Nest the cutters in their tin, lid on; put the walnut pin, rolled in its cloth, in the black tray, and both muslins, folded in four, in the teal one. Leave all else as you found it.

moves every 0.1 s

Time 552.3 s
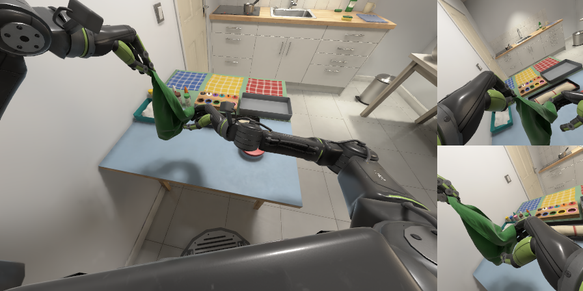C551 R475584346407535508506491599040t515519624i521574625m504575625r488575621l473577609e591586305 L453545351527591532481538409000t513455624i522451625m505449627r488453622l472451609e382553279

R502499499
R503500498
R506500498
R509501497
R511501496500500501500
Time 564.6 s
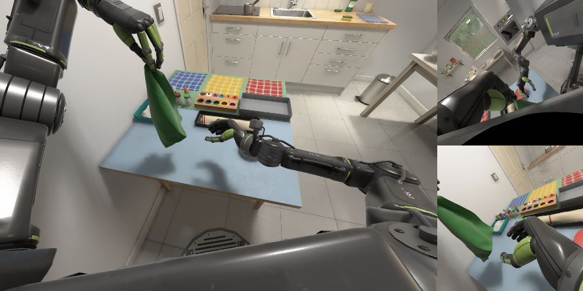C551 R493596342406531511511500599040t515519624i521574625m504575625r488575621l473577609e607588289 L456544353524597493407525527000t511453623i522453625m502448627r488453622l472451609e416539304

L499500498500495499500
L499499498499493500500
L499499498498490500500
L499500498498487499500e482509492
L498500498498484499500
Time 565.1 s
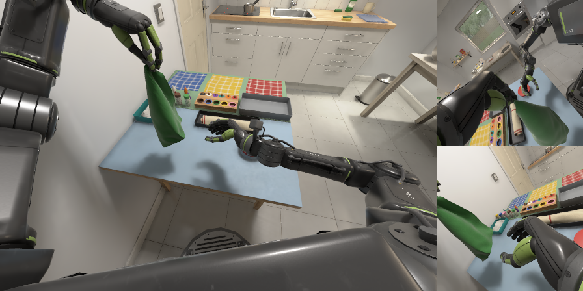C551 R493596342406531511511500599040t515519624i521574625m504575625r488575621l473577609e607589289 L456544354526596495404527511000t511453623i522452625m502448627r488453622l472451609e409544301

L498500498498483499500
L498499498498482499500
L498499499498481498500
L499500499498482498500
L499500498497482499500
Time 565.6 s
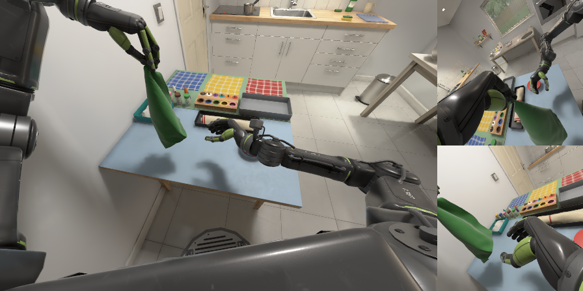C551 R493595342406532511511500599040t515519624i521574625m504575625r488575621l473577609e607588289 L455544354529596500406529480000t511453623i522452625m502449627r488453622l472451609e399549295

L499500498497481499500
L499500498498481499500
L499500499498482499500
L499500499498482499500m503515492
L499500498498482499500e487498488
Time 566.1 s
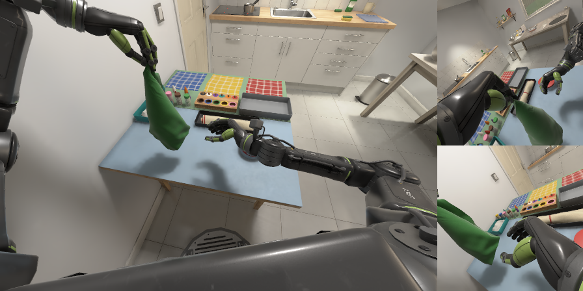C551 R493595342406532511511500599040t515519624i521574625m504575625r488575621l473577609e607588290 L454544354530595507421529445000t511453623i522452625m503449627r488453622l472451609e391552289

L499499498497482499500
L499499499497481499500
L499500499498481499500
L499500499498482499500
L500500499498482498500
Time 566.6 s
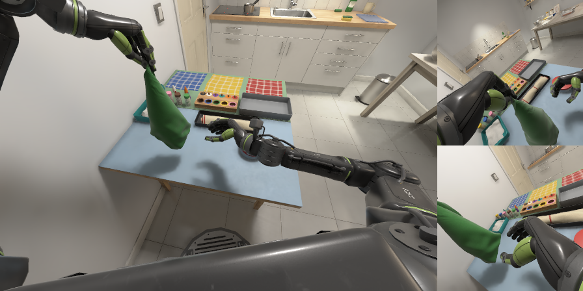C551 R493595342406532511511500599040t515519624i521574625m504575625r488575621l473577609e607588290 L454545354529595512445527421000t512453623i522451625m504448627r488453622l472451609e386550284

L500499499499481497500
L500499499500482496500
L500500499500482495500
L500501500500482495500
L501500500500482496500
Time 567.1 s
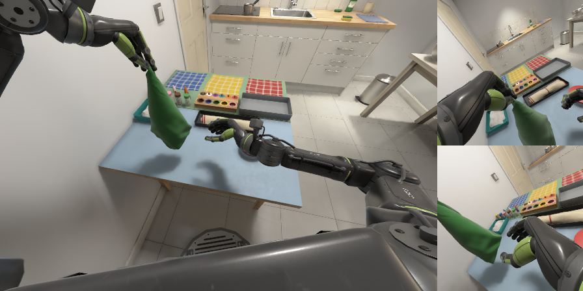C551 R493595342406532511511500599040t515519624i521574625m504575625r488575621l473577609e607588290 L454545355530593522477529407000t512453623i522451625m505448627r488453622l472451609e384549281

L501500500500481496500
L501500499500481496500
L501500499500482496500
L501500499500482495500
L500500500500482495500
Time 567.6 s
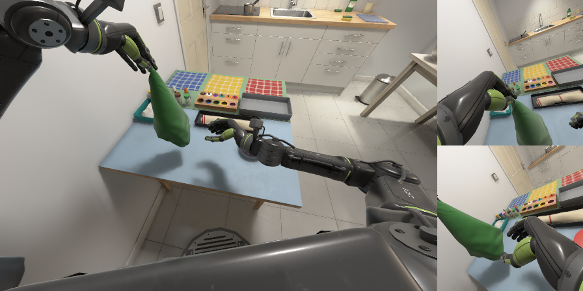C551 R493595342406532511511500599040t515519624i521574625m504575625r488575621l473577609e607588290 L454545355529591531509530405000t512453623i522451625m505449627r488453622l472451609e385548283

L501499500500482496500e507494508
L501500499500482496500
L501500499500484496500
L501500500500486497500
L500499500500488498500
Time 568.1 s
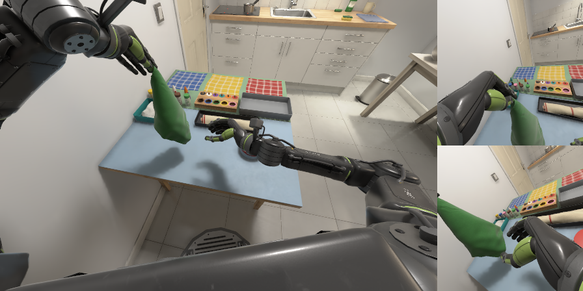C551 R493595342406532511511500599040t515519624i521574625m504575625r488575621l473577609e607588290 L454545356524588541543528414000t512453623i522451625m505449627r488453622l472451609e390545288

L500499499500491498500
L500499499500494498500
L500499499500496499500
hold
hold
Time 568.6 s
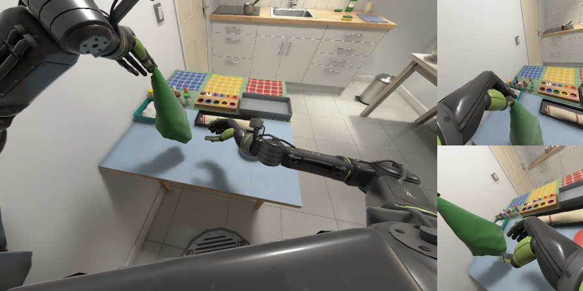C551 R493595342406531511511500599040t515519624i521574625m504575625r488575621l473577609e607588290 L454545356522587543553526419000t512453623i522451625m505449627r488453622l472451609e392544290

hold
hold
hold
hold
hold
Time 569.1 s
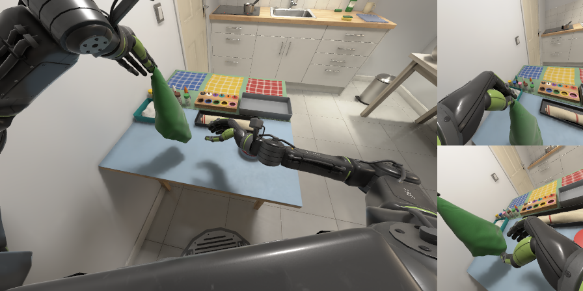C551 R493595342406532511511500599040t515519624i521574625m504575625r488575621l473577609e607588290 L454545356522588543553526419000t512453623i522451625m505449627r488453622l472451609e392544290

hold
hold
Li496523488
hold
hold
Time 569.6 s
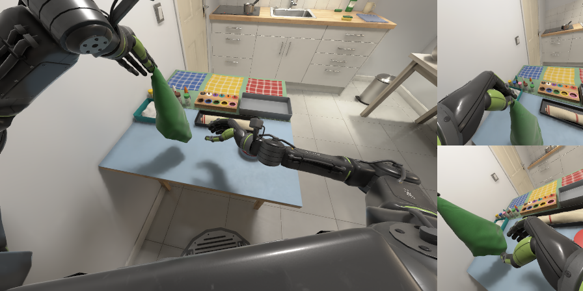C551 R493595342406532511511500599040t515519624i521574625m504575625r488575621l473577609e607588290 L454545356522588543553526419000t512453623i522451625m505449627r488453622l472451609e392544290

hold
hold
hold
hold
hold
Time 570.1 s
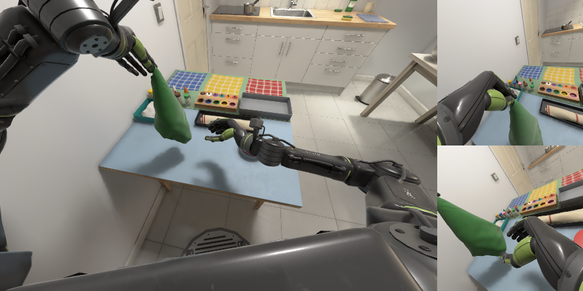C551 R493595342406532511511500599040t515519624i521574625m504575625r488575621l473577609e607588290 L454545356522588543553526419000t512453623i522451625m505449627r488453622l472451609e392544290

hold
hold
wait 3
L500499498500501500500
L500499498500503501500
L500499499500505502500
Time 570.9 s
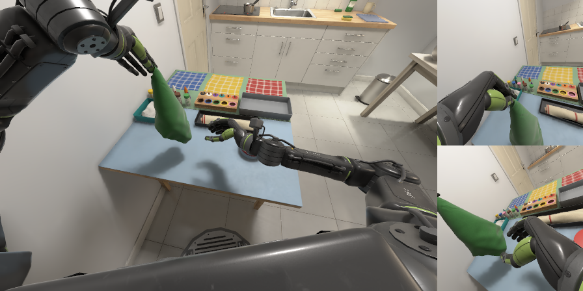C551 R493595342406531511511500599040t515519624i521574625m504575625r488575621l473577609e607588290 L454545356523588542550527417000t512453623i522451625m505449627r488453622l472451609e392544290

L500499499501507502500
L500499498501510503500
L500499498500513504500
L500499498500516504500e489502489
L501499498500518505500
